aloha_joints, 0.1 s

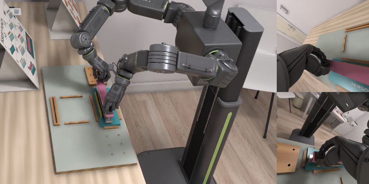R joints 98 29 -115 82 137 -80 -110, 462 -105 105, 0 0 -100, -87 49 0, 28, tips 13 19 105, 20 59 106, 6 60 105, -8 34 56, -18 33 50. L joints 116 15 -131 117 75 -80 147, 463 102 104, 0 0 -100, -69 -73 0, 29, tips 13 -18 104, 20 -59 105, 6 -60 105, -8 -34 55, -18 -33 50. Torso joints 688. Base. Camera 827 1305 1208, -29 -73 -62, -96 26 14
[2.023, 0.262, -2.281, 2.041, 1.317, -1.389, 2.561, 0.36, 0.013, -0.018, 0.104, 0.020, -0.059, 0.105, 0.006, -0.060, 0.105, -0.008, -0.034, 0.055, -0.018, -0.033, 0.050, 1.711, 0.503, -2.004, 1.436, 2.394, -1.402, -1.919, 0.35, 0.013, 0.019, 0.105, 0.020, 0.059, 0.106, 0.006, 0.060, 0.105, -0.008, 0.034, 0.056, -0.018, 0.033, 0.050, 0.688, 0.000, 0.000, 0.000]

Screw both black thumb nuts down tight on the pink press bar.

[2.038, 0.223, -2.297, 2.003, 1.398, -1.390, 2.616, 0.28, 0.013, -0.022, 0.104, 0.020, -0.054, 0.105, 0.006, -0.056, 0.105, -0.008, -0.034, 0.055, -0.018, -0.033, 0.050, 1.756, 0.452, -2.082, 1.413, 2.443, -1.422, -2.026, 0.11, 0.013, 0.024, 0.105, 0.020, 0.054, 0.105, 0.006, 0.055, 0.105, -0.008, 0.033, 0.056, -0.017, 0.033, 0.050, 0.688, 0.000, 0.000, 0.000]
